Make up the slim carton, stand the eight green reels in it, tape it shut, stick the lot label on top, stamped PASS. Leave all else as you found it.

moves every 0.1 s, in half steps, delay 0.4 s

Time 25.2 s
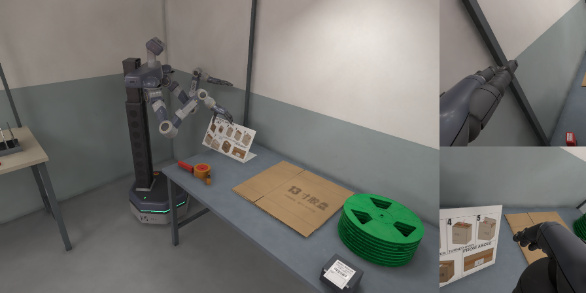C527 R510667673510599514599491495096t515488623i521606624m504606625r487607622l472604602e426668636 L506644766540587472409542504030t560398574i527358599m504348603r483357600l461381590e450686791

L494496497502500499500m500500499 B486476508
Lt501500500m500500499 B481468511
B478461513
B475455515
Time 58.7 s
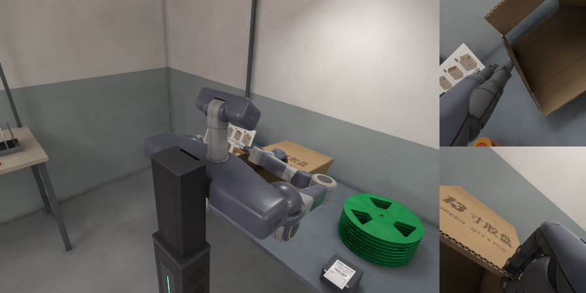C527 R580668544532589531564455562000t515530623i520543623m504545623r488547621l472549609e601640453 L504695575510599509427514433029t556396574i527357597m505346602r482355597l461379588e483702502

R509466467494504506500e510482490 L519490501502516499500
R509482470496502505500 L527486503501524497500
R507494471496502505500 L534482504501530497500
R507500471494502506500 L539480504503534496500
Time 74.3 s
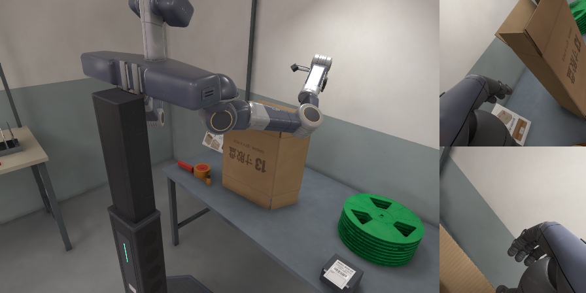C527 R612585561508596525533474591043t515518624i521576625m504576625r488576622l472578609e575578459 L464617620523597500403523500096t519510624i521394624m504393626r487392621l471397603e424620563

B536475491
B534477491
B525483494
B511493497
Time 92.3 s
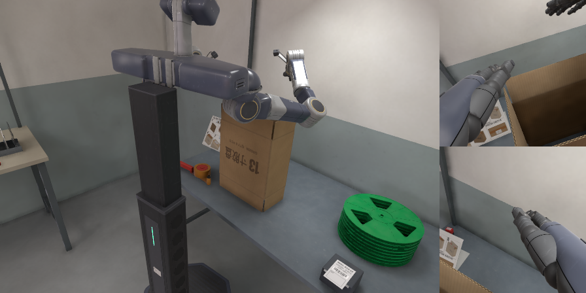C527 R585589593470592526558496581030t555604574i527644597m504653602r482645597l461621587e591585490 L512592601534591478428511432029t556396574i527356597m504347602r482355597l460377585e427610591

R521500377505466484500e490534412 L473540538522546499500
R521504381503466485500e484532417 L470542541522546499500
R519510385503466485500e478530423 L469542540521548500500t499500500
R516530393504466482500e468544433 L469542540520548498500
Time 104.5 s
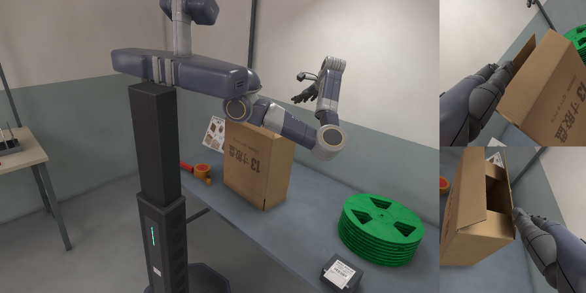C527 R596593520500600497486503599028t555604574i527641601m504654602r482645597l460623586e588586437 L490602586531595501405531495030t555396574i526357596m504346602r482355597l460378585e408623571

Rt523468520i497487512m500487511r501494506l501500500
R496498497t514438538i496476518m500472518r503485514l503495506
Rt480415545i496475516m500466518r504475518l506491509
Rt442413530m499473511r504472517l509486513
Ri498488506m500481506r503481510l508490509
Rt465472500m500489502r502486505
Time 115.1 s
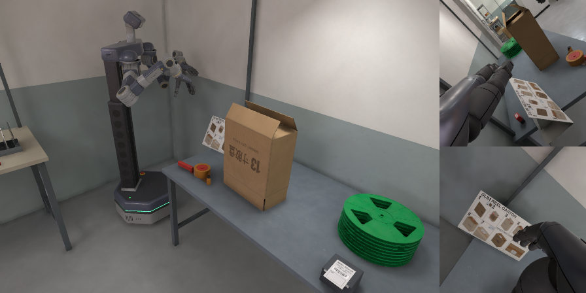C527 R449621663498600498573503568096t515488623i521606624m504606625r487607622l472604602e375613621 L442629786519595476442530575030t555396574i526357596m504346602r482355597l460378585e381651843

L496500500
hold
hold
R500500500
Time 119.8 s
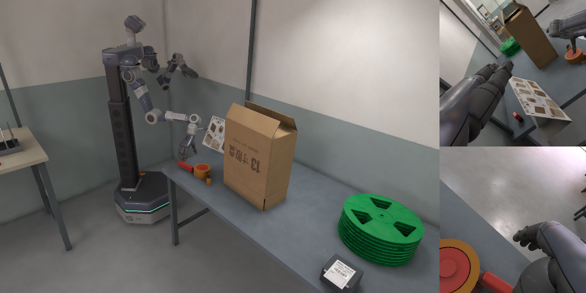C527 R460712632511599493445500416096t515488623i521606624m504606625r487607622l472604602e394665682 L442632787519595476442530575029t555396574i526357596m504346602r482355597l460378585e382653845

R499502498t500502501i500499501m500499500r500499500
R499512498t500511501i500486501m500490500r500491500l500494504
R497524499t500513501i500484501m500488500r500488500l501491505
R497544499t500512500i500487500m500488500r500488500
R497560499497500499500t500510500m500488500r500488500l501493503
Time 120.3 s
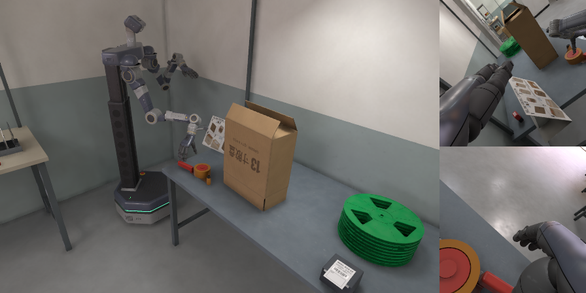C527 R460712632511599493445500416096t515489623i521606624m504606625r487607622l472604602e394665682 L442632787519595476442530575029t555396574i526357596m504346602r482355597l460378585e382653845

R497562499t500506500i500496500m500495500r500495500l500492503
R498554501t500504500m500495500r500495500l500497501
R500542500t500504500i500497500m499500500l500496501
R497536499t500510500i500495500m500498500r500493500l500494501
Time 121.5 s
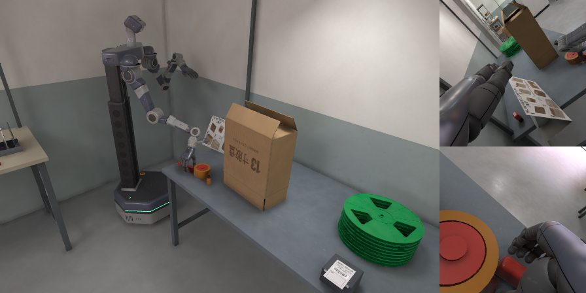C527 R460735631512599492445499416049t515515624i521578625m504582625r488579622l473581609e397663682 L442632786519595476442530575029t555396574i526357596m504346602r482355597l460378585e382653845

Rt500504500i500496500m500495500r500495500l500496500
Rt500504500i500496500m500495500r500495500l500496500
Rt500504500i500496500m500495500r500495500l500496500
Rt500504500i500496500m500495500r500495500l500495500
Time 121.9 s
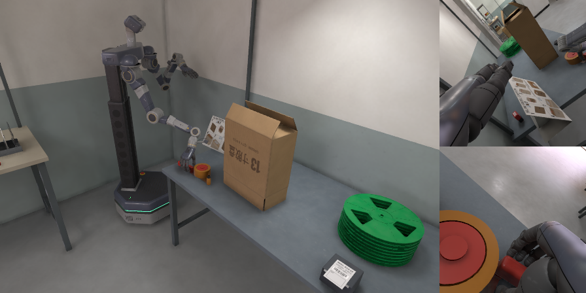C527 R460735631512599492445499416039t515519624i521572625m504575625r488573622l472576609e397663682 L442632787519595476442530575029t555396574i526357596m504346602r482355597l460378585e382653845

Rt500505500i500496500m500495500r500495500l500495500
Rt500505500i500496500m500495500r500495500l500495500
Rt500505500i500496500m500495500r500495500l500495500
Rt500505500i500501500m500495500r500495500l500494500
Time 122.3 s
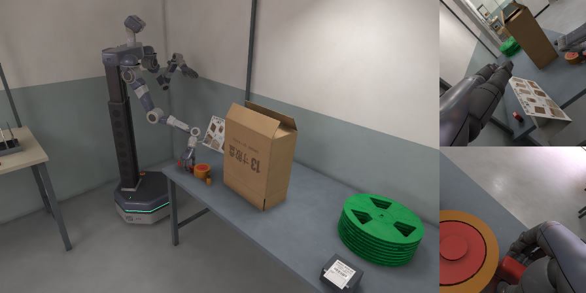C527 R460735631512599492445499416031t515523624i521568625m504570625r488568622l472571609e397664682 L442632787519595476442530575029t555396574i526357596m504346602r482355597l460378585e382653845

Rt500505500i500501500m500495500r500495500l500494500
Rt500500499m500498500r500497500l500494500
Rt501513496i500493498m500497498r500498499l500498500
Rt502524491i499487496m500495497r500496498
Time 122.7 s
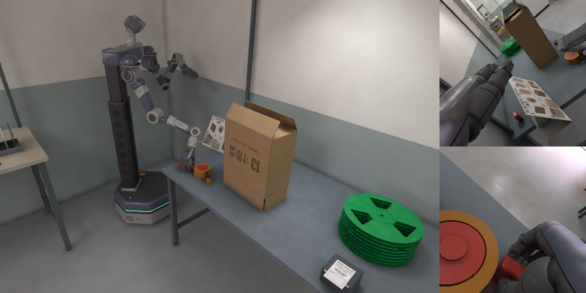C527 R460735631512599492445499416020t515528625i521564625m504563625r488561622l472564609e397664682 L442632786519595476442530575029t555396574i526357596m504346602r482355597l460378585e382653845

Rt503532487i499483494m500493496r500495498
R497498499i499485495m500492497r501496498
Rt503530488
hold
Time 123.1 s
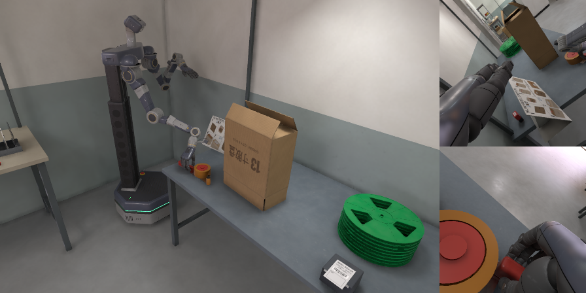C527 R460735631512599492445499416018t516529624i521563625m504562625r487560622l472559609e397664682 L442632787519595476442530575029t555396574i526357596m504346602r482355597l460378585e382653845

Ri500484495
R498494496501496502500
R495490491502486504500
R496484484504472507500
R495478478506462511500
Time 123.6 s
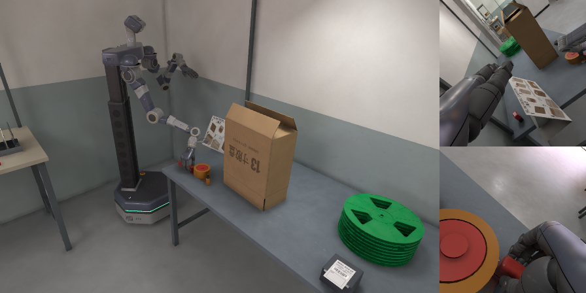C527 R460735631512599492445499416016t516531624i521563625m504562625r488560621l472560609e396664682 L442632787519595476442530575029t555396574i526357596m504346602r482355597l460378585e382653845

R494474476507456512500
R495472475505454513500t500529488r500499500
R499472478503452514500
R502470478501452515500
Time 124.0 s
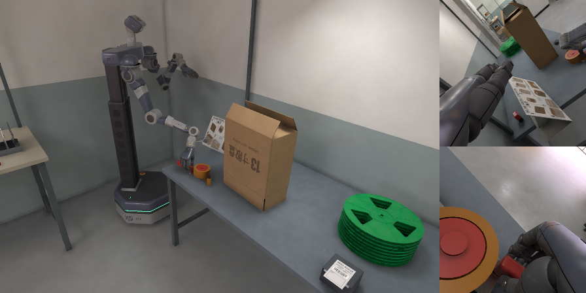C527 R459732628507600496462499408016t517531624i521563625m504561625r488558621l472560609e392665681 L442632786519595476442530575029t555396574i526357596m504346602r482355597l460378585e382653845

R505470479502452517500
R506470481501452518500t498529488i499483494r500499500
R506470483498452517500
R508470489496452518500
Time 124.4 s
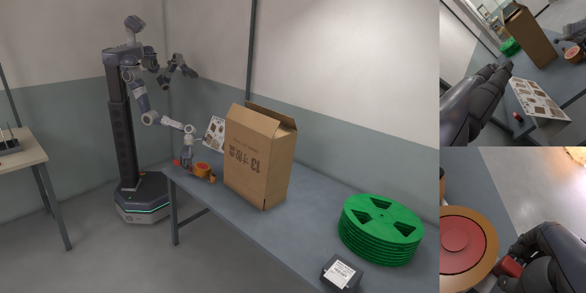C527 R458726623496600499497499400016t518531624i521563625m504561625r488558621l472560609e387667680 L442632786519595476442530575029t555396574i526357596m504346602r482355597l460378585e382653845

R511468494494454517500
R513468499488456516500
R512470505485456515500
R513472507485454515500t497529487m501494497r500498500
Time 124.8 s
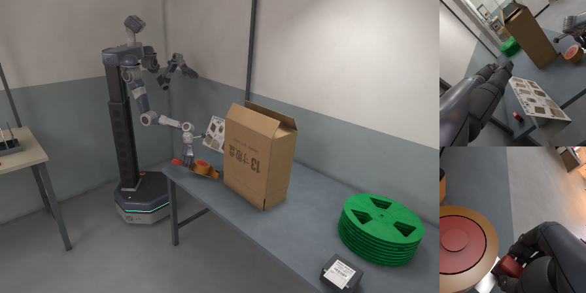C527 R460721619485599495528500404016t517531624i521563625m504560625r488558621l472560609e386667678 L442632786519595476442530575029t555396574i526357596m504346602r482355597l460378585e382653845

R513470507484454516500
R511468508483456514500
R508470510482456512500
R505468513481456511500
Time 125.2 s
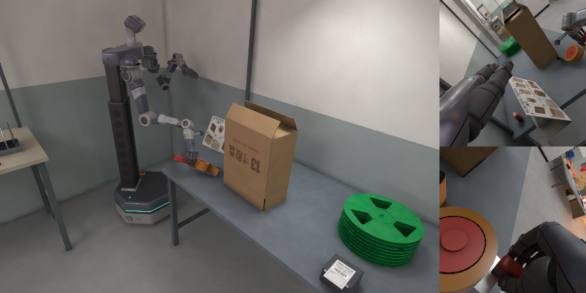C527 R463714619477594477562496422016t517531624i521563625m504560625r488558621l472560609e384668678 L442632786519595476442530575029t555396574i526357596m504346602r482355597l460378585e382653845

R503468514480456509500t496529488m500494498r500497499
R501466513479456507500
R499464514477456508500
R497462515476456506500
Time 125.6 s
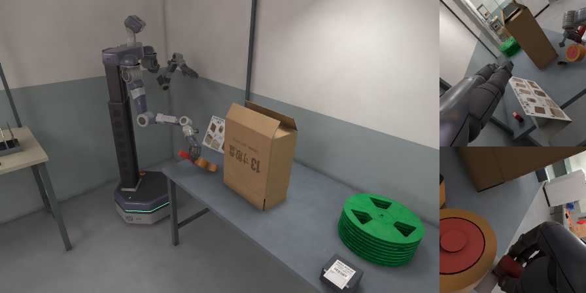C527 R465707620479587455585494448016t517531624i521563625m504561624r488557621l472560609e379670680 L442632786519595476442530575029t555396574i526357596m504346602r482355597l460378585e382653845

R491456516478456505500
R484448516479456503500
R479442516478456501500
R476442518478456501500
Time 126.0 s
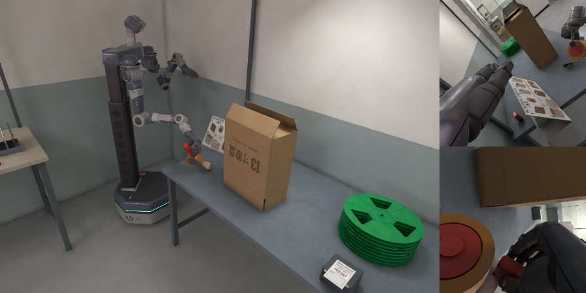C527 R466700622493576436598493480016t516531624i521563625m504561625r487558622l472560609e371672684 L442632786519595476442530575029t555396574i526357596m504346602r482355597l460378585e382653845

R471442518478456501500
R467440516475456500500
R459440513476456497500
R454442512477456495500
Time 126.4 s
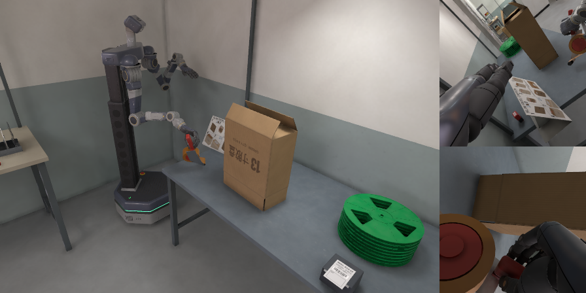C527 R463688626515564425599493515016t516531624i521563625m504561625r487559622l472560609e362673691 L442632786519595476442530575029t555396574i526357596m504346602r482355597l460378585e382653845

R451442511476456493500
R448444510477456492500t496529488
R447446507479456491500
R445448503478456489500
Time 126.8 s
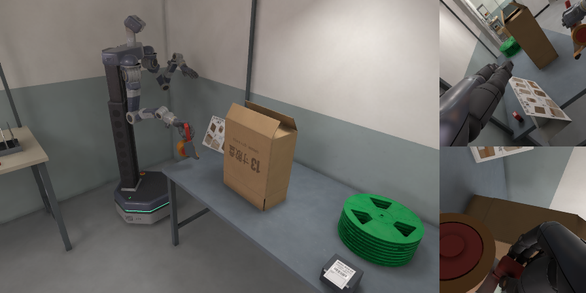C527 R456675629542550424588497547016t516531624i521563625m504561625r487559622l472560609e356672699 L442632786519595476442530575029t555396574i526357596m504346602r482355597l460378585e382653845

R443448500482454487500
R439450497483454486500
R440454494485456485500
R443458492486460487500
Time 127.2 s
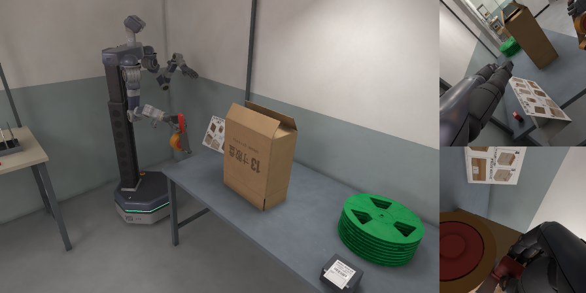C527 R447663631565535433572501570016t515531624i521563625m504561625r487559622l472560609e355672703 L442632787519595476442530575029t555396574i526357596m504346602r482355597l460378585e382653845

R458468494491470491500
R473480497494480494500
R487490501t497528488i499483493r501494497
R496496500498496501500
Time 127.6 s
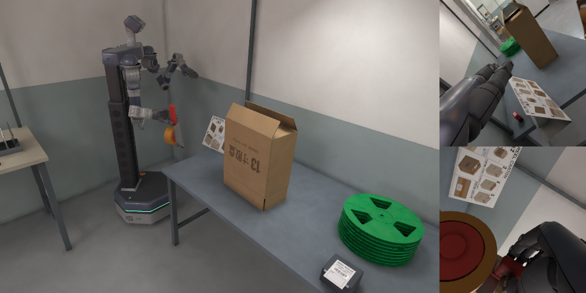C527 R434651631589517457542505590016t515531624i521563625m504561625r487559622l472560609e363673693 L442632786519595476442530575029t555396574i526357596m504346602r482355597l460378585e382653845

hold
hold
hold
Le508506489
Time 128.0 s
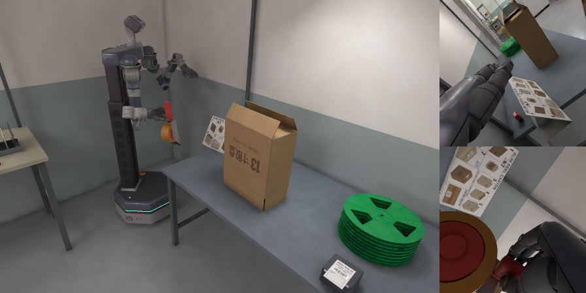C527 R430649631593514465534507594016t515531624i520563625m504561625r488559622l472560609e365672688 L442632786519595476442530575029t555396574i526357596m504346602r482355597l460378585e382653845

Le514514476
L498498501e517516472
R500488491502500499500 L501490493e523502487
R501476477507500496500 L502478483501498502500
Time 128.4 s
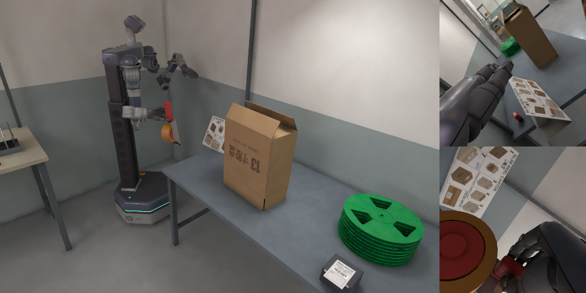C527 R430649631593514466534507594016t515531624i520563625m504561625r488559622l472560609e365672687 L442632786519595476442530575029t555396574i526357596m504346602r482355597l460378585e383654844

R503456452518502495500e513490440 L506456465504496503500
R505436431526502493500 L510434447504492503500
R506424415529502491500 L513420433505492504500
R507420409531502490500 L516414430503492505500
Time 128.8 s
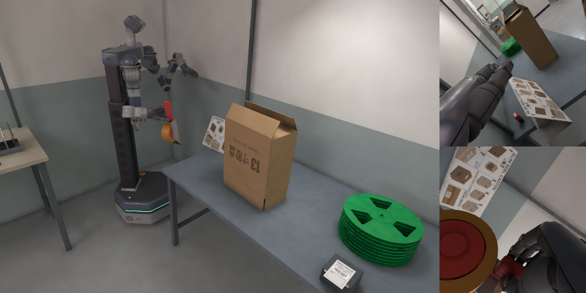C527 R431646629593514466534504594016t515531624i520563625m504561625r488559622l472560609e367672684 L442630785518595477441530575029t555396574i526357596m504346602r482355597l460378585e388654842

R509418408532502492500 L516412430503490505500
R508418411532502492500 L514412431505490504500
R506416412531502490500 L513418429505492504500
R506416412531502490500 L513428424503492505500
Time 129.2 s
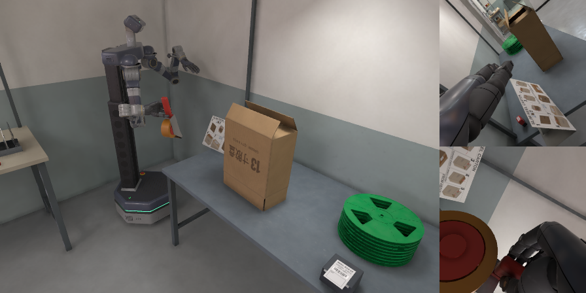C527 R433631611594515468534482592016t515531624i520562625m504561625r488559622l472560609e372666663 L446613771516597481436525573029t555396574i526357596m504346602r482355597l460378585e412632846

R508418411531502490500 L517448415502490504500e551410435
R509418413531502490500 L521470406504490503500e542426427
R507418416529504491500i500485495m501494498r501494498 L525488400505492504500
R507422421529504491500i500486495l501498499 L524496395503492505500
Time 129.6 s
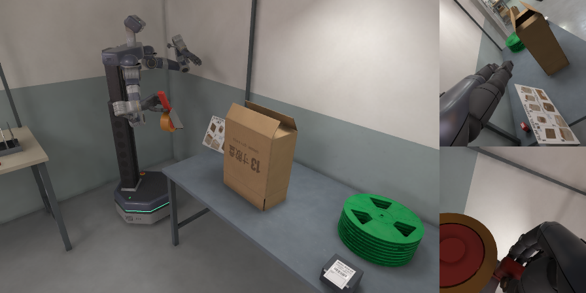C527 R435614591595517472533457584016t514530624i520562625m504561625r488560622l472560609e377653644 L449596755513598486430519569029t555396574i526357596m504346602r482355597l460378585e431606835

R505440438524502494500 L524500393502492504500
R501458461514502497500t501530488i499487495m500495498r500493497 L524500393504492503500e513462404
R498478483505502497500 L524502395504490503500e505462401
L524500395503490505500e498468396
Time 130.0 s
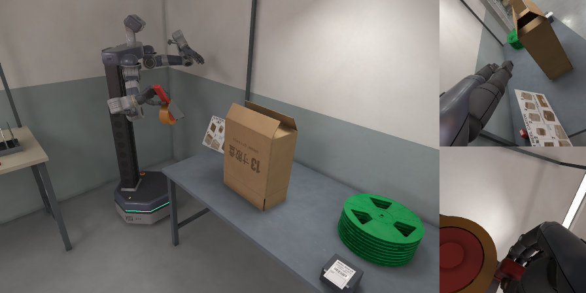C527 R438597571595516475530437572016t513529624i521560624m505561625r488561622l472561610e379636630 L455592732510599490425514564029t555396574i526357596m504346602r482355597l460378585e439592816

R496496505502502499500t502530488l499499500 L526500394502492504500e490478391
L526502394504492503500e480484381
R497496504 L525502397504492503500e470484384
L523502405504492503500e461480391
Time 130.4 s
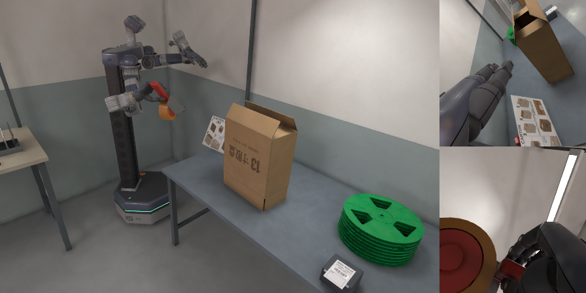C527 R438592566596516476529432567016t513529624i521560624m504561625r487560622l472560609e379629626 L460592707507600494420509559029t555396574i526357596m504346602r482355597l460378585e440584794

L516502430502494504500e461482417
L511502457
Rt503530488 L506502483
L502502499499500498500
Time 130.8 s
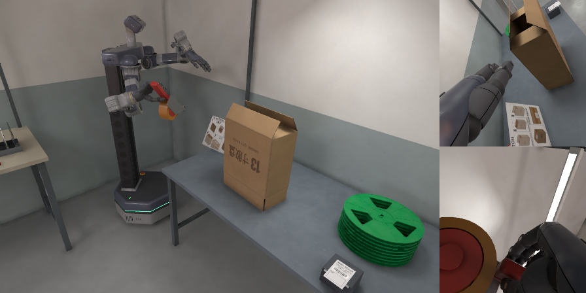C527 R438592566595517475529431566016t513529624i521560624m504561625r487560622l472560609e379630627 L465591687504600497417505555029t555396574i526357596m504346602r482355597l460378585e436581775

hold
hold
hold
Rt504531488
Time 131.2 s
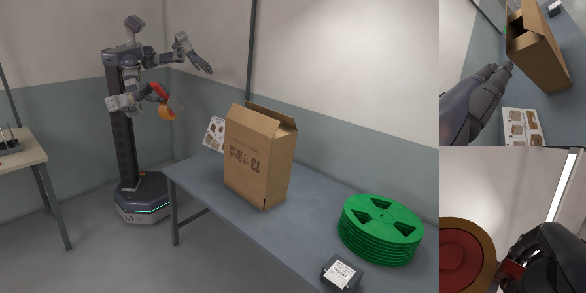C527 R438592566595517475529431566016t513529624i521560624m504561625r487560622l472560609e379630627 L467592677503600498415503553029t555396574i526357596m504346602r482355597l460378585e429578762

hold
R495494507
R495494507
hold
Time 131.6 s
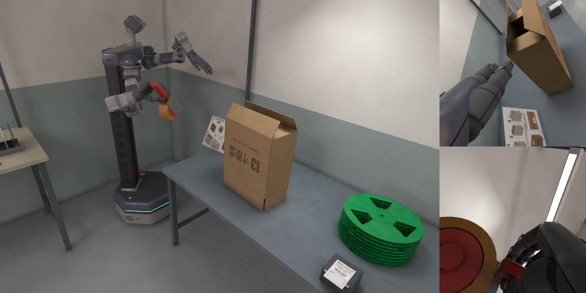C527 R438592566595517475529431566016t513529624i521560624m504561625r487560622l472560609e379630627 L467592677503600498415503553029t555396574i526357596m504346602r482355597l460378585e429578762

hold
hold
Le497510486
Le496524480
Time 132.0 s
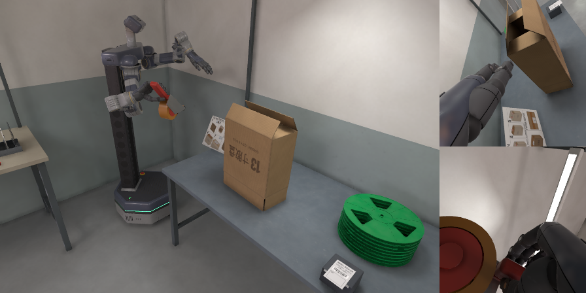C527 R438592566595517475529431566016t514529624i521561624m504561625r487560622l472560609e379630627 L467592678503600498415503553029t555396574i526357596m504346602r482355597l460378585e430578762

Rt505531488l499499500 Le494530476
Le491530471
Le489526472
Le487526473
Le485522469
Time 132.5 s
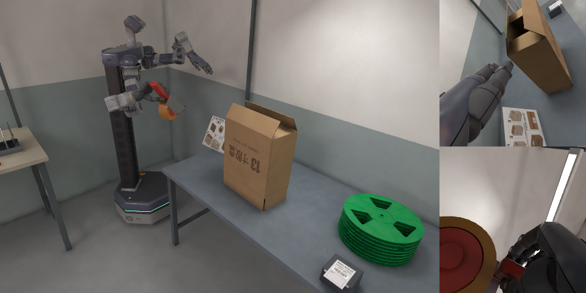C527 R438592566595517475529431567016t514529624i521561624m504561625r487560622l472560609e379630627 L468592678503600498415503553029t555396574i526357596m504346602r482355597l460378585e429582759

Le486516475
hold
hold
hold
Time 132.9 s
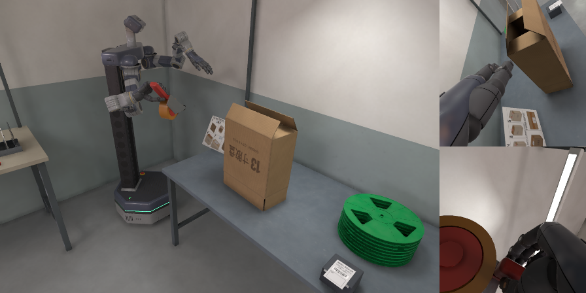C527 R438592566595517475529431566016t514529624i521561625m504561625r487560622l471560609e379630627 L468592678503600498415503553029t555396574i526357596m504346602r482355597l460378585e427588754

hold
B500499501
B498495503
B496489506
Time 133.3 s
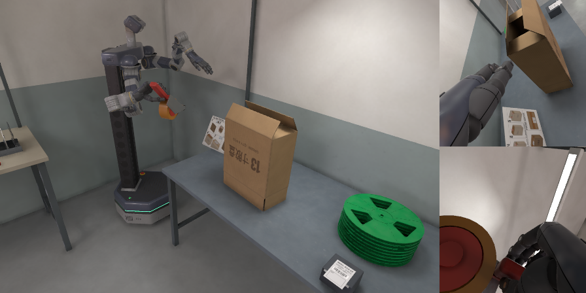C527 R438592566595517475529431567016t514529624i521561625m504561625r487560622l471560609e379630627 L468592678503600498415503553029t555396574i526357596m504346602r482355597l460378585e426589753

Rm500496499l501500500 B494483509
B493478512
B491472515
B490467518
B488463521
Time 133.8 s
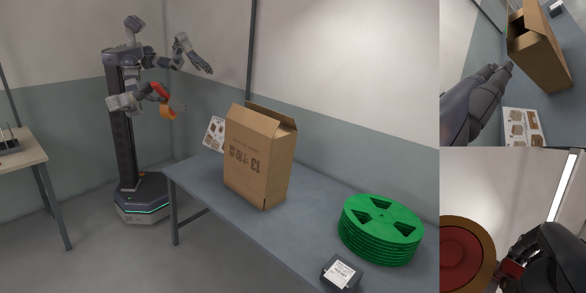C527 R439592565596517476528431567016t515530624i521561625m504561625r487560622l471560609e379630623 L467592677503600498415503552029t555396574i526357596m504346602r482355597l460378585e424589750

B487459523
B486455525
B485452527
B484449529
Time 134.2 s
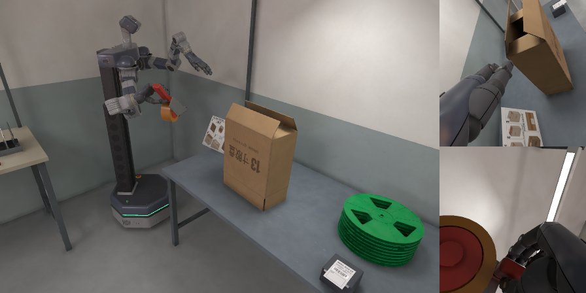C527 R443592557597517480526431568017t515530624i521561625m504561625r487560622l472560609e380630615 L466592670503600498413503548029t555396574i526357596m504346602r482355597l460378585e421589743

B483446530
B483444531
B483443532
B483442532
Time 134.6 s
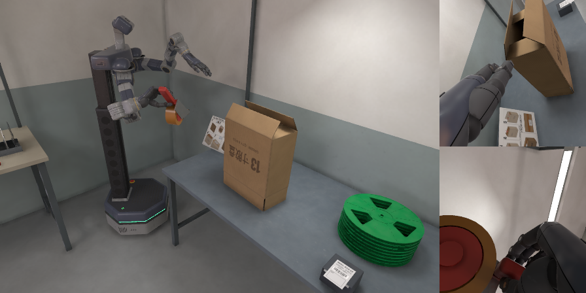C527 R451592545598517489520431570017t515530624i521561625m504561625r487560622l472560609e385630594 L465592659503600498409503541029t555396574i526357596m504346602r482355597l460378585e412589726

B482442532
B482443532
Rt505530488l500498500 B482444531
B483445530
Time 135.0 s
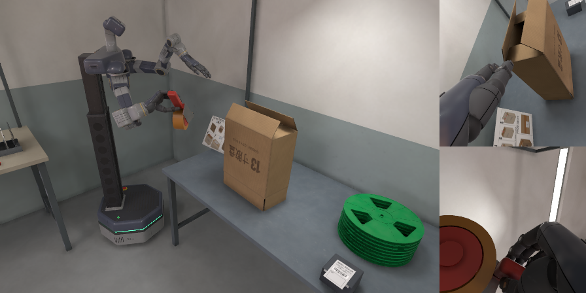C527 R461592533599517497514431571017t515530624i521561625m504561625r487560622l472560609e390630579 L464592648503600499406503533029t555396574i526357596m504346602r482355597l460378585e407589712

B484447529
Rl500501500 B485450528
B485454526
B486457524
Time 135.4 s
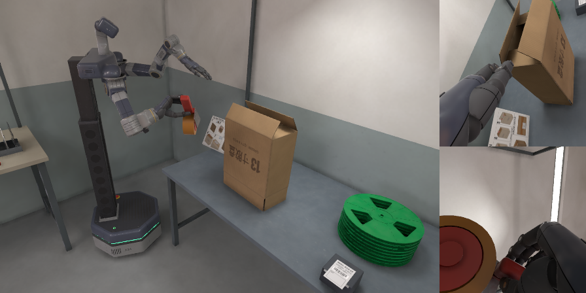C527 R474592518598517508506431572017t515530624i521561625m504561625r487560622l472559609e400630554 L465592633503600499403503522029t555396574i526357596m504346602r482355597l460378585e401589689

Rl501499500 B488461522
B489465519
R496496505502500499500 B491471516
B492476514
